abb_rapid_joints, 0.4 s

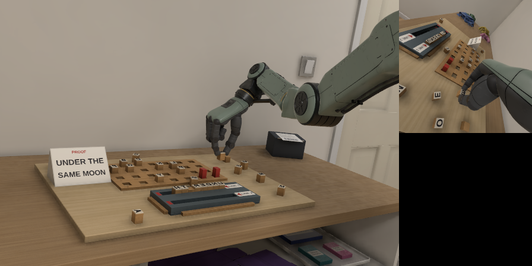R joints 22 49 52 38 -105 -92, 710 -131 72, 1 -1 -100, 20 98 0, 4, tips 20 38 148, 22 70 150, 8 52 84, -14 48 74. Torso joints 661. Camera -211 729 398, 75 -62 -22, -61 -78 12
MoveAbsJ [22.1,48.7,52.1,37.5,-104.7,-92.3], vmax, fine, tool0;
g_MoveTo 3.8;
Set_thumb [19.6,38.1,148.2];
Set_index [22.1,70.1,150.2];
Set_middle [8.4,51.8,83.9];
Set_ring [-13.5,48.4,73.7];
Set_torso [660.7];

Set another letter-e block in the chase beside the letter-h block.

MoveAbsJ [20.3,39.3,73.4,39.0,-106.1,-74.9], vmax, fine, tool0;
g_MoveTo 0.0;
Set_thumb [20.6,47.8,145.6];
Set_index [23.1,60.1,147.1];
Set_middle [8.4,51.6,77.5];
Set_ring [-13.6,49.6,69.0];
